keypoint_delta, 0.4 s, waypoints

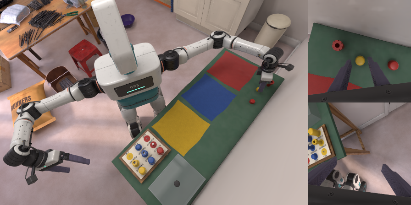R -460 792 69, 40 92 -7, -90 37 -24, 128. L 572 881 524, 22 97 -8, -35 0 -94, 46. Base. Camera 1702, -9 89 45, 100 10 0

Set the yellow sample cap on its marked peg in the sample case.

R500500500 L504525497501500500501500500 B500500500
